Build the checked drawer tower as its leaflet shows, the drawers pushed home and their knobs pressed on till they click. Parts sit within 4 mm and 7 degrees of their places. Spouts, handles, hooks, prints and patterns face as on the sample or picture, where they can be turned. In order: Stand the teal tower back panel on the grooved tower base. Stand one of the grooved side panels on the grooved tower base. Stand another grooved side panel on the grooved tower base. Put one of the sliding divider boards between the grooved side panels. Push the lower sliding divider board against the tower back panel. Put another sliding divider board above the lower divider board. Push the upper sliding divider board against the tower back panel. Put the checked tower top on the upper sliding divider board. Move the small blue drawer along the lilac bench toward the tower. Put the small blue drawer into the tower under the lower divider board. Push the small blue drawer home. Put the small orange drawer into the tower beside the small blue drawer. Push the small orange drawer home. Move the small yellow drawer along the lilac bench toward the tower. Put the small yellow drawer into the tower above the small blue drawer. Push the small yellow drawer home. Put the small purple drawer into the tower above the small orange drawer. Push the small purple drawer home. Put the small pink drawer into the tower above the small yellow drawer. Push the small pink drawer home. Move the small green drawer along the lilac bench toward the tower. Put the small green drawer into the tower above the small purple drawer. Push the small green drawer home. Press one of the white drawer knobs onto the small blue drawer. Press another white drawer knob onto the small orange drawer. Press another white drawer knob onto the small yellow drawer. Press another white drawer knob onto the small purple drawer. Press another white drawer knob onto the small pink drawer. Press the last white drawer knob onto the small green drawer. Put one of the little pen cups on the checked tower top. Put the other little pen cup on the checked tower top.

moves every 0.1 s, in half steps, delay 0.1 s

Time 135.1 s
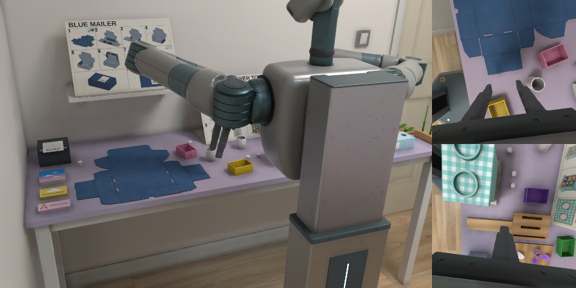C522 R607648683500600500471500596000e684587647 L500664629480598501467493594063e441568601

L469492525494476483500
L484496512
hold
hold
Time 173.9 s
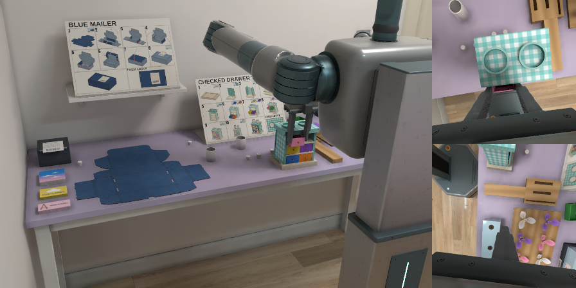C522 R647633684500600500471500596000e724571648 L580653633497599510595500532058e504554618

hold
L499498496
L503498485
L506500474502500502500
L507504470512500506500e523496511
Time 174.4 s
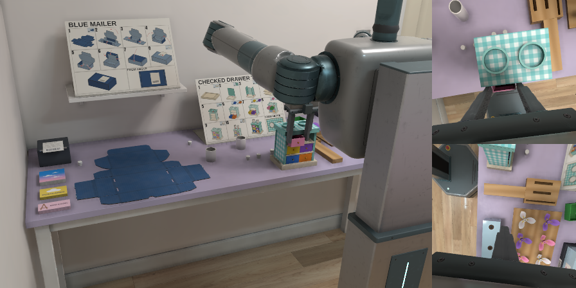C522 R647633684500600500471500596000e724571648 L580653632497599510595500532063e505554618

L506508472521500510500e535494517
L505510478531500511500
L503512485538502514500
L504510489538502512500
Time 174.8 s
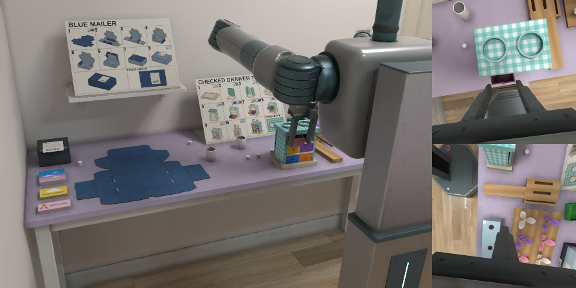C522 R647633684500600500471500596000e724571648 L581654628492598520595501532063e510553621

L502508491533502511500
L502504491
L499500494511500504500
hold
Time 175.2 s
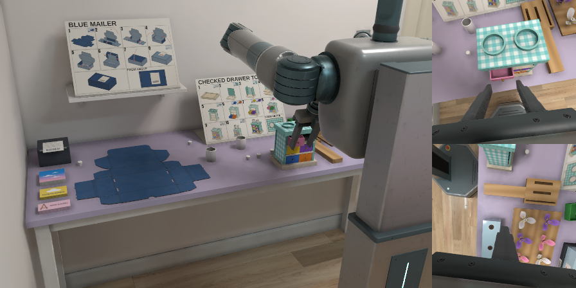C522 R647632684500600500471500596000e724571648 L582656626487591539595501531063e520557624

L498500498500500500467
L500500498
hold
hold
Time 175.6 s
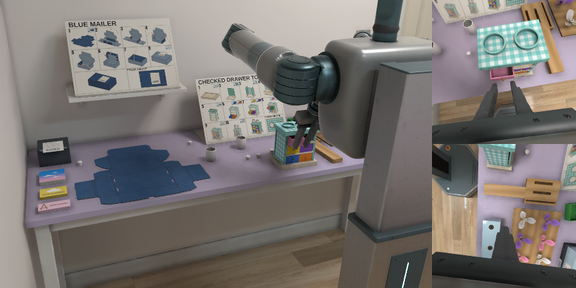C522 R647632684500600500471500596000e724571648 L582656626486590540595501531030e521557625

L500498500
L494498510
L491498523
L485498534
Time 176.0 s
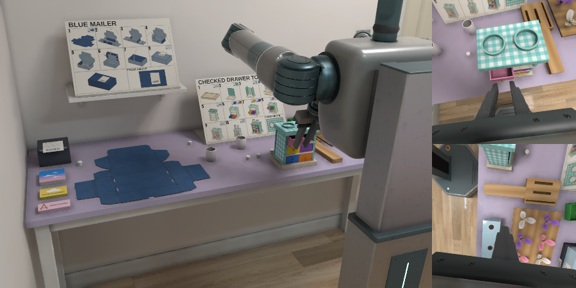C522 R647632684500600500471500596000e724571648 L582656627486591540595501531030e520557625

L484498538
L487498534
L491498523
L494498512
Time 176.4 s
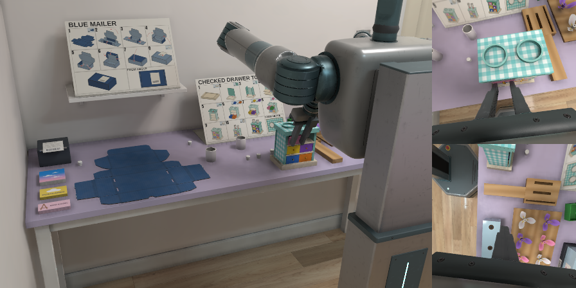C522 R647632684500600500471500596000e724571648 L580656634486591540595501531030e517556623

hold
hold
R493502506500504502540 L503496487
R487508517501512504540 L504492474
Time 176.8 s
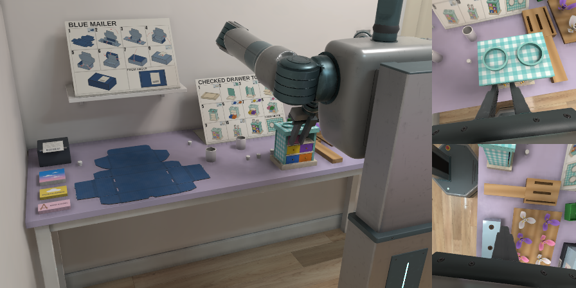C522 R647633684500600500471500596009e724571648 L579656635486591540595501531030e516555623

R474520539504522507540 L497488458495500497500
R464530557505534511540 L480482447489500496500
R452542578507544515540 L451476437480500492500e423468466
R443548591508552517512 L424470435471500490500e389454443
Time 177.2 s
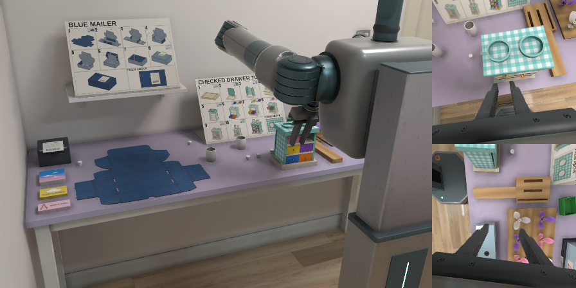C522 R641638693494600502489497599089e720575651 L577654627488593535595501531030e511553621

R439554600508558519500 L398466441464500488500e358446415
R437554604510558518500 L387464452462500488500
R439554604510558518500 L381464461464500488500
R440554606511558520500 L378464468471500490500
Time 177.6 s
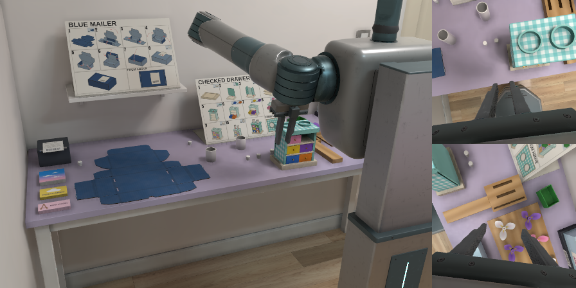C522 R632646709486599509520494598090e713579654 L561649619494598517595500531030e492546610

R442554605511560520500 L376464470478498493500e382470375
R442554607511560520500 L375466473485500495500e396474374
R442554605510558518500 L374466477489500498500e408480373
R442556607510558518500 L374466479494500499500e418490373
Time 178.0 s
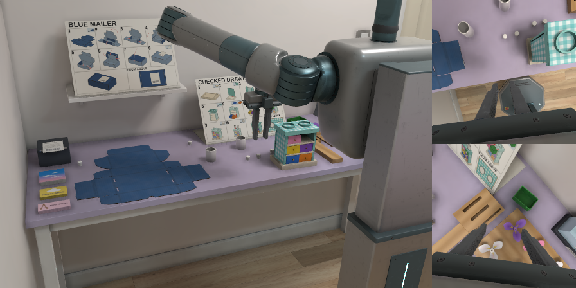C522 R621657731480596521557494582090e697588658 L536642614499600504595500531030e465539582

R442556605510558518500 L374466479e428498373
R445554603510556518500 L374466479496500501500e436500373
R454554588510548516500 L383468481496500501500e445518383
R464552570509538512500 L394470483e454532396
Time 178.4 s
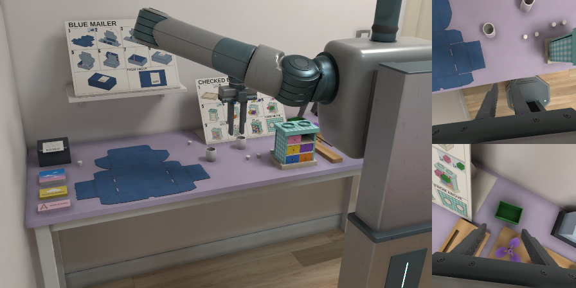C522 R611668749479592531581499559090e679595661 L514636611500600501595500531030e453540558

R479546544508524508500 L421476487498500500500
R490538521 L446484490
R499522506 L474490494
R502508502502502500500
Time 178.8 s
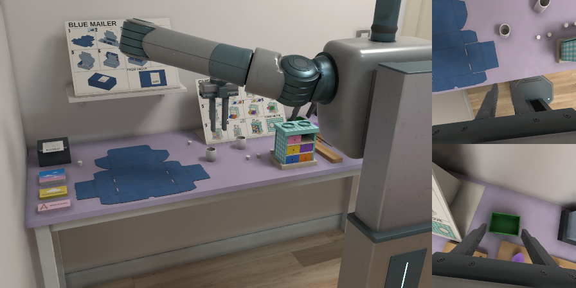C522 R608675754479591536587500550090e671598661 L503633609501600501595499531030e449544548

hold
hold
hold
hold
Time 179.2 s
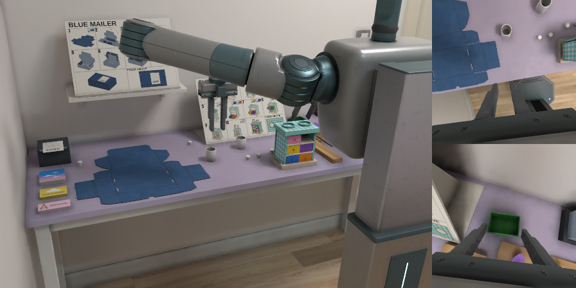C522 R608675755480591537587500549090e670598661 L502633609500600500595500531030e448544546

hold
R503496497 L504498499
R505496497
hold
hold
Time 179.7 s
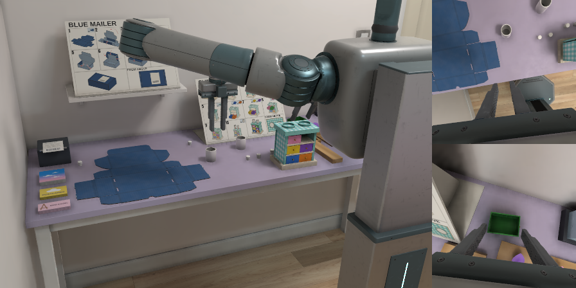C522 R608675755480591537587499549090e671598661 L503633609500600500595500531030e449544547

R502498498 L502498500
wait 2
R500506498500500502500
R499516496
R499526496
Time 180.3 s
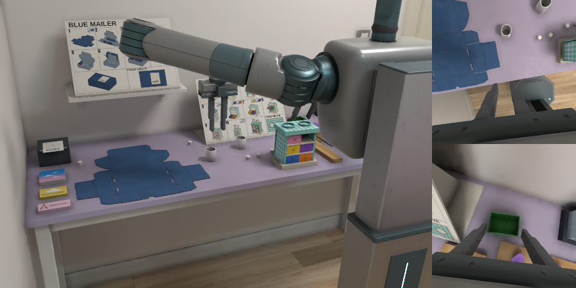C522 R608675755480591537587500549090e670599661 L503633609500600500595500531030e449544547

R499528496
R502524498
R502516498
hold
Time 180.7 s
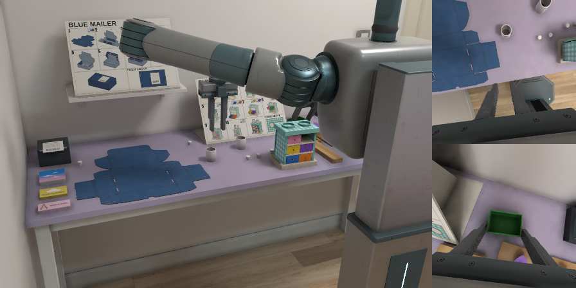C522 R608680754479591537587500549090e669601660 L503633609500600500595500531030e449544547

hold
hold
R502498498500500500489
hold
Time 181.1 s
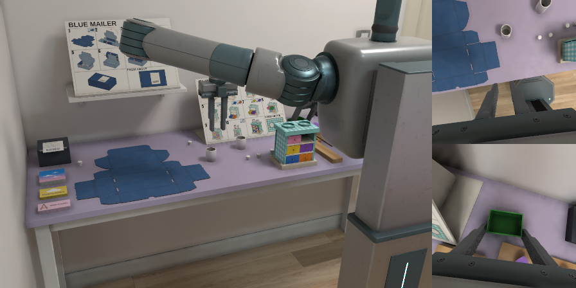C522 R608681755479591537587500549082e668601660 L503633609500600500595500531030e449544547

hold
hold
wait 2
R503484497
R503470497
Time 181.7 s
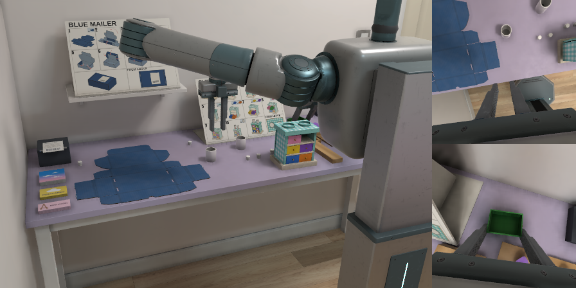C522 R608681755479591537587500549082e668601660 L503633609500600500595500531030e449544547

R503444495500502500500
R499430488500508500500 L503498497
R497424470500524500500
R495428450500542500500
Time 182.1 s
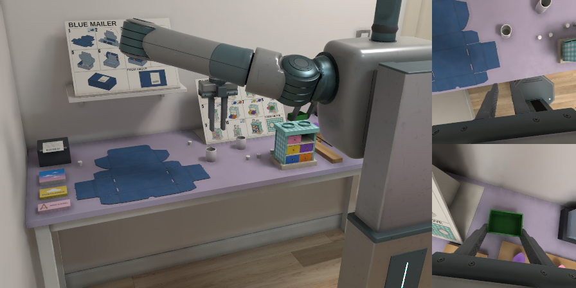C522 R608672754480591537588500547082e671598661 L503633609500600500595500531030e449544547

R488436431500558500500
R486444421500568500500
R479456415498572500500
R470470411498572500500
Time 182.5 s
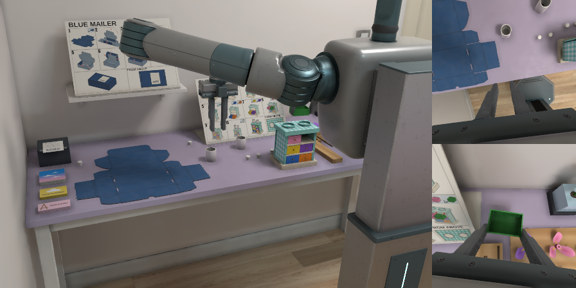C522 R606662742494590542599500514082e677594661 L503633609500600500595500531030e449544547

R456488405498572500500
R447500401500572500500
R442510396500574500500
R438514397500574498500
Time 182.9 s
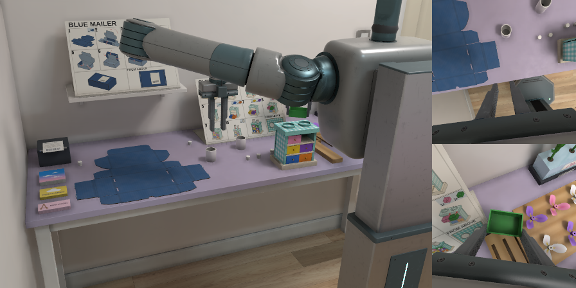C522 R597660724514591540594501465082e665597661 L503633609500600500595500531030e449544547

R436520400498574498500e381522484
R431526405498572498500e375508481
R426532416500572500500e367504475
R420538428500572500500
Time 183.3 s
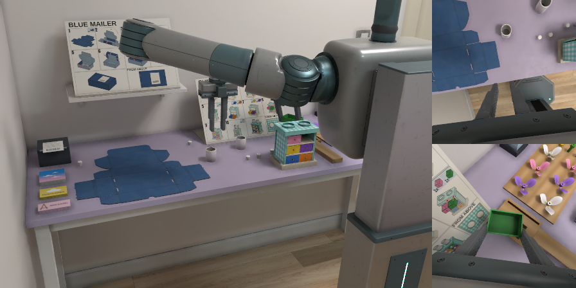C522 R586664709529591531574500432082e650599659 L503633609500600500595500531030e449544547

R419546440500570500500
R421550450500564500500
R438552463500548500500
R460552476500532500500
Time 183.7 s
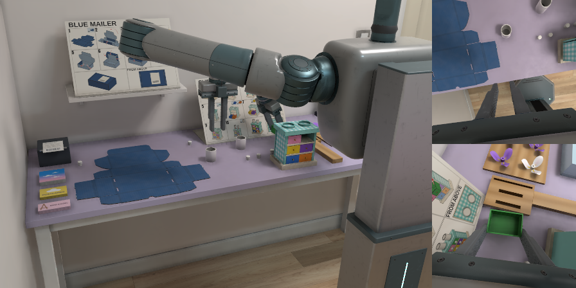C522 R572672699539591516540499408082e625601652 L503633609500600500595500531030e449544547

R483548489
R497538495
R503524497502500502500
R503514497
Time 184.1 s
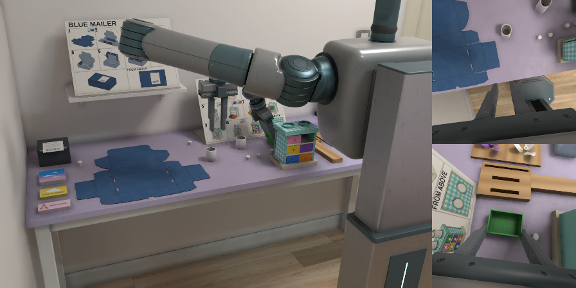C522 R568680697541590512530499405082e611602644 L503633609500600500595500531030e449544547

R502504500
hold
hold
hold
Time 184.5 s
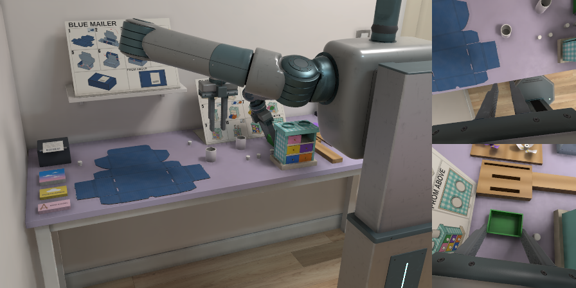C522 R568681697540591513530500405082e611603644 L503633609500600500595500531030e449544547

R503500497500500500509
hold
hold
hold
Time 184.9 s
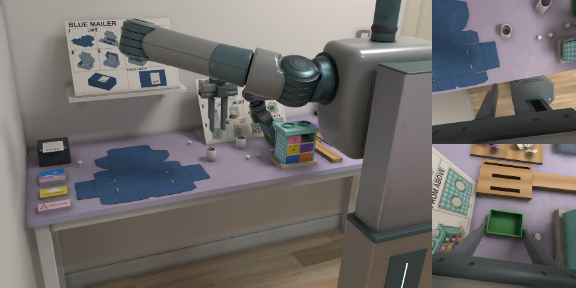C522 R568682697541590513530500405091e611603643 L503633609500600500595500531030e449544547

R503494497 L504498499500500500533
R499484496 L510500508
R492470494 L519506520
R486454491 L538514543502500502500
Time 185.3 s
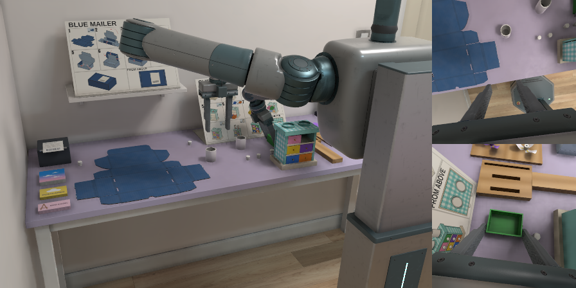C522 R567681697541590513530500405091e611603644 L503633610500600500595500531063e449544548

R488444490498500502500 L555522563505500503500
R514442489499500504500 L570528583e545494617
R547446489498500509500 L580530593504500501500e555498625
R582446490497500513500 L584530598504500501500e563504625
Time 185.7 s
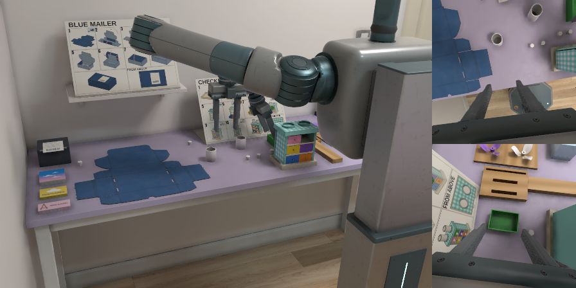C522 R566672696539591513530500405091e613600646 L512638621499600502595500531063e454543562

R604442487495500515500e656488565 L586528598506500501500e567512616
R615438484493500516500e669460566 L583528596e568516612
R621438481491500516500e669430560 L581528596506500501500
R622440479491500516500e666430545 L581528596
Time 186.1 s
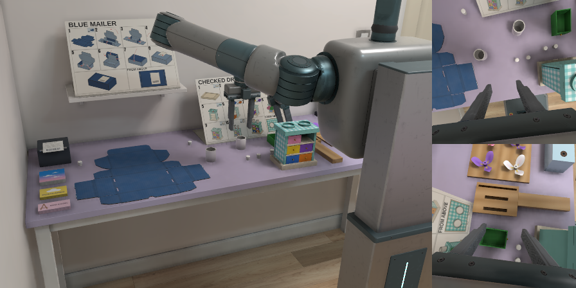C522 R583662694530595512531502405091e640599658 L527643639498600504595500531063e465543583

R624442478491502516500e663448525 L582528598504500501500
R626442478492502518500e660464509 L584530598504500501500
R626442478490502519500e654480494 L586532598
R624442478492500518500e650480485 L585536596504502501500
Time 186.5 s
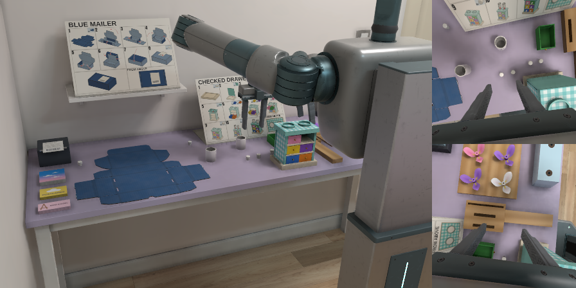C522 R604652691520598508531502405091e670589663 L541649656498600506595500531063e480547601

R622442479491500516500 L587538593506502501500
R622442479493500516500 L586542589
R622442479491500516500 L585546587506500501500
R618446477493500516500 L585548585
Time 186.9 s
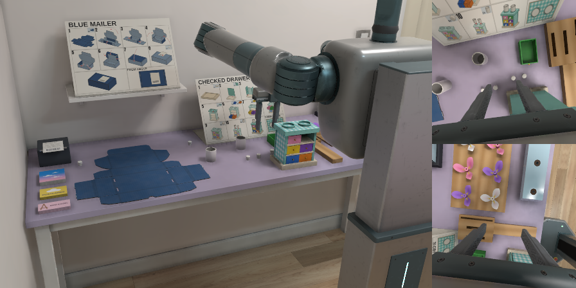C522 R626642687510599504531501405091e697585659 L556656673497600507595500530063e497555614

R608452478493500514500 L584550581
R582464481494502512500 L576550571504500501500
R555474488495502507500 L562552558
R527486492 L537548537
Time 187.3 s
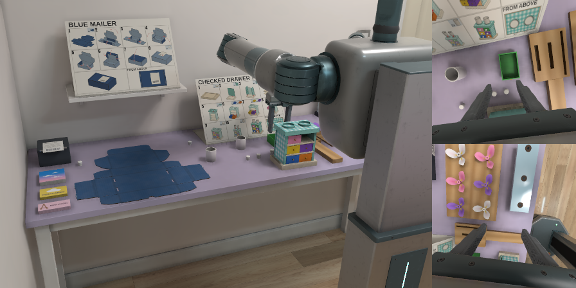C522 R645634684500600500530500405091e721581649 L573666688496600509595501531063e520567625

R509492496 L515540519
L501524504
R499496496 L498510498
hold
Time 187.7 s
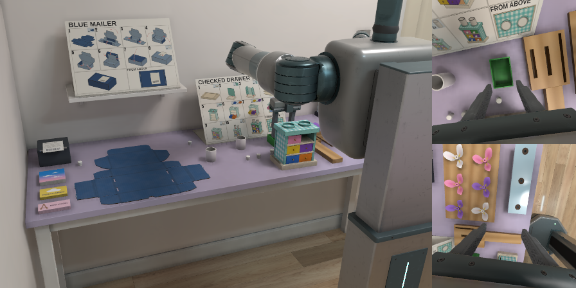C522 R646633684500600500530500405091e722580648 L575672691496599509595501531063e524572626

hold
hold
hold
hold
R495498497 L495498497
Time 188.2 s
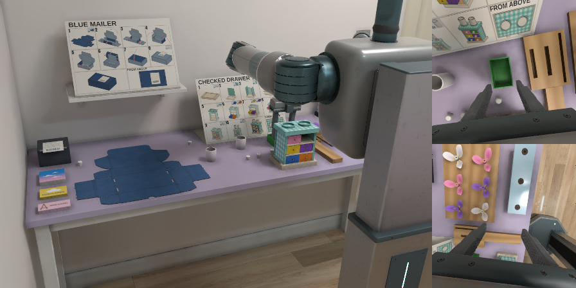C522 R646633684500600500530500405091e722580648 L575672691496599510595501530063e524572626

R495498497 L493498497
R495498497
hold
hold
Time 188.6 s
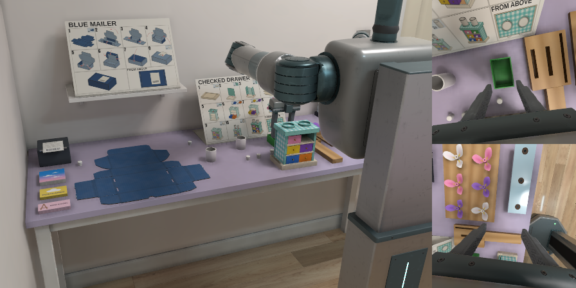C522 R646633684500600500530500405091e722580649 L574672691496599510595500530063e524572626

L499496496
hold
L499498496
L499508496
L499520496502500500500
L499532496
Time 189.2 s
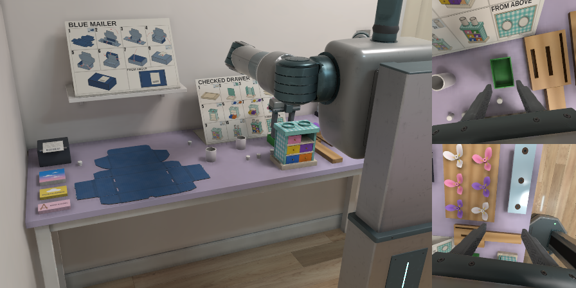C522 R646633684500600500530500405091e722580649 L574672691496599510595500530063e523572626

L497536497
L499530496
L497520497
hold
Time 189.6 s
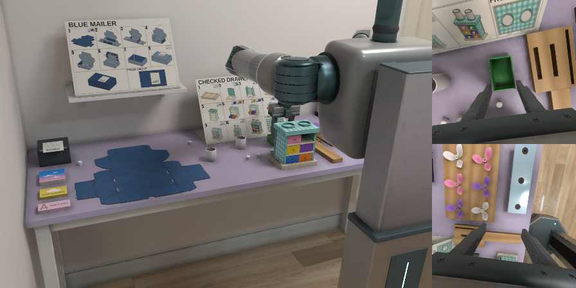C522 R646633684500600500530500405091e722580649 L574678691497599510595500530063e524576625

hold
hold
L500498498500500500491
hold
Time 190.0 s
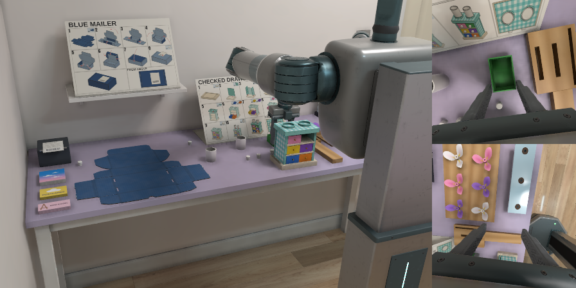C522 R646633684500600500530500405091e722580649 L574679691496599510595500530062e524577625

hold
hold
L499498496
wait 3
L499484496
L499468496
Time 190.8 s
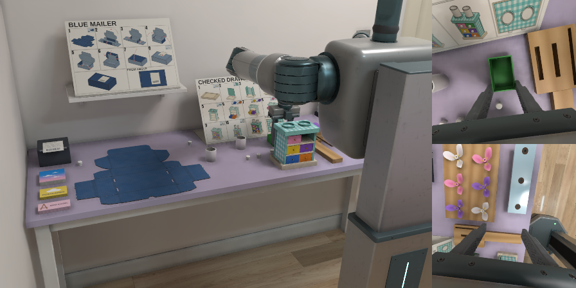C522 R646633684500600500530500405091e722580649 L574680691497599510595500530056e524577625

L499442496e494462501
L500420492e487444499
L506400474
L513386456
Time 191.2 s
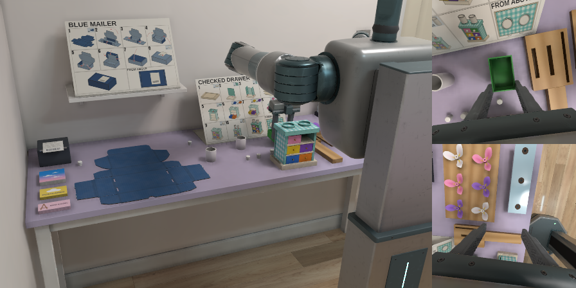C522 R646633684500600500530500405091e722580649 L574672690496599510595500530056e523571625

L517380441
L518380432
L522386423
L526396414
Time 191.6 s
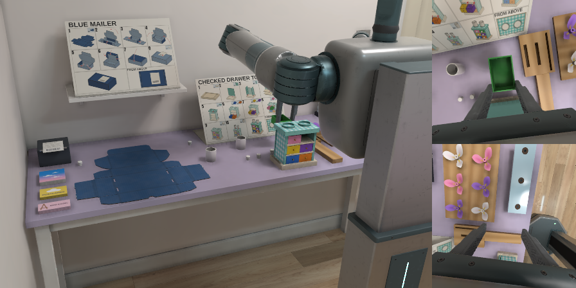C522 R646633684500600500530500405091e722580649 L577652682496599511595500530056e517555623

L533412400e485424481
L538430389
L544450379
L548468374
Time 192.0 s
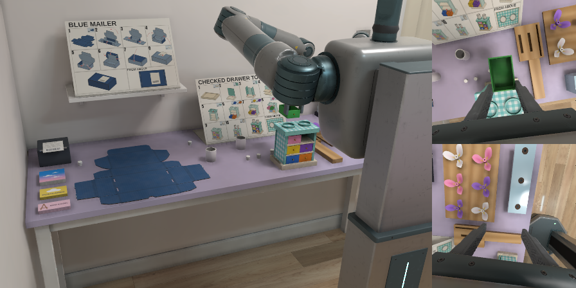C522 R646633684500600500530500405091e722580649 L582636666496599511595500530056e513541620

L549484370
L549492370e523474501
L550494368e534476505
L549498370e543478507
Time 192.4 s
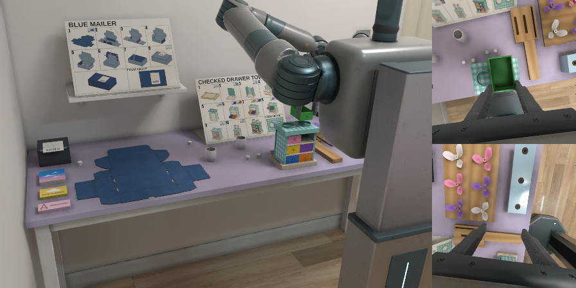C522 R646633684500600500530500405091e722580649 L590632644496599511595500530056e515534619

L545514381e546496514
L537536399e543514519
L525570431498500498500e539546526
L511594459e533572527
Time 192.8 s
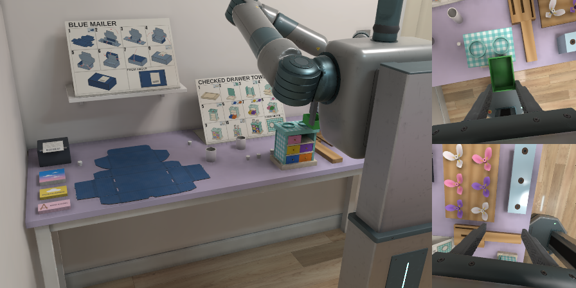C522 R646633684500600500530500405091e721580649 L599635622496599511595500531056e526534622

L502596483e520578524
R498498498 L497580497e508564517
L494552512
L490526519
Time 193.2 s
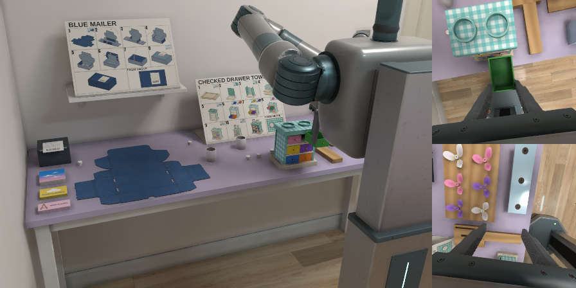C522 R646634684500600500530500405091e721580649 L600650619497599510595500531056e528543625

L493508516
hold
hold
L498498498
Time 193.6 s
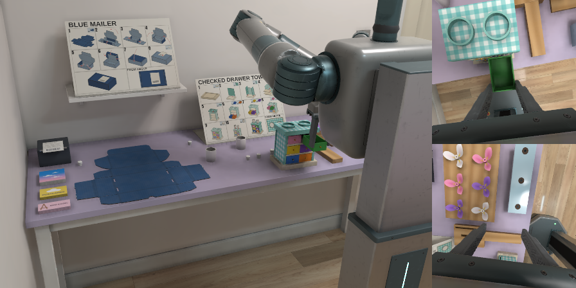C522 R646633684500600500530500405091e721580649 L599653622497599510595500531056e527546625

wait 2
L498498498500498500500
L498496498500496500500
L497496503
L495498507
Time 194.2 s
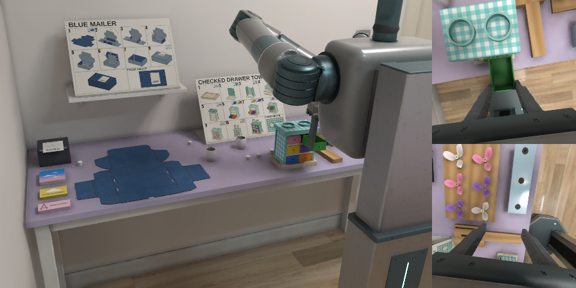C522 R646633684500600500530500405091e721580649 L599653622497599510595500532056e527546625

L494498512
L494498512
L494498512
L494498512
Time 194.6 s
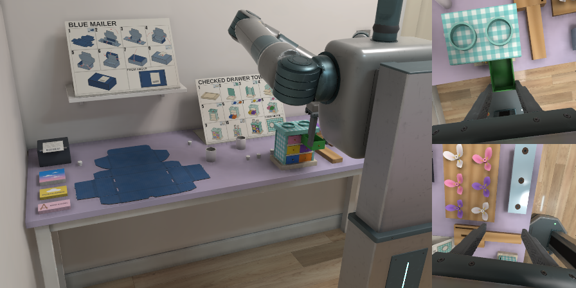C522 R646633684500600500530500405091e721580649 L598653624497599510595500532056e526546625

L495498507
L497498503
hold
hold
